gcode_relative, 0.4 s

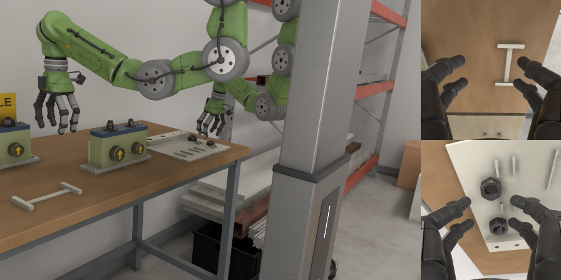R 452 -334 52, 20 -2 -98, 14 99 1, 52, tips 18 -34 146, 18 34 147, -18 34 147, -18 -34 146. L 487 351 164, -1 0 -100, -100 -1 1, 70, tips 18 43 146, 18 -43 146, -18 -43 146, -18 43 147. Base. Camera -428 957 426, 54 -80 -25, -81 -58 9

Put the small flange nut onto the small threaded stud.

T1 G91 G1 X-0.1 Y0.8 Z-7.7 A0.0 B0.0 C0.0 S52.1
T2 G91 G1 X0.0 Y0.0 Z0.0 A0.0 B0.0 C0.0 S69.9
